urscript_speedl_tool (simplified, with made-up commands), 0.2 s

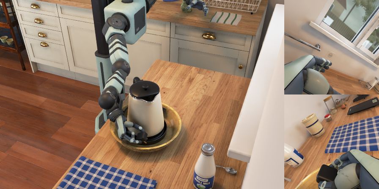R -32 869 866, 92 33 -20, -32 33 -89, 20, tips 11 17 104, 12 60 105, 6 38 53, -8 36 47. L 277 682 1644, -32 10 -94, -95 -5 32, 81, tips 13 10 103, 18 -89 104, 3 -89 105, -11 -90 102. Camera 951, -2 61 79, 100 3 0

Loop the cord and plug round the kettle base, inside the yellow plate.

right: speedl(in_tool([-0.006, -0.003, -0.001, 0.01, -0.04, -0.09]), a=5)
right: rq_move(240)
right: set_thumb([0.000, 0.000, 0.000])
right: set_index([0.000, 0.000, 0.000])
right: set_middle([0.000, 0.000, 0.000])
right: set_ring([0.000, 0.000, 0.000])
left: speedl(in_tool([0.000, 0.000, 0.000, 0.00, 0.00, 0.00]), a=5)
left: rq_move(0)
left: set_thumb([0.000, 0.000, 0.000])
left: set_index([0.000, 0.000, 0.000])
left: set_middle([0.000, 0.000, 0.000])
left: set_ring([0.000, 0.000, 0.000])
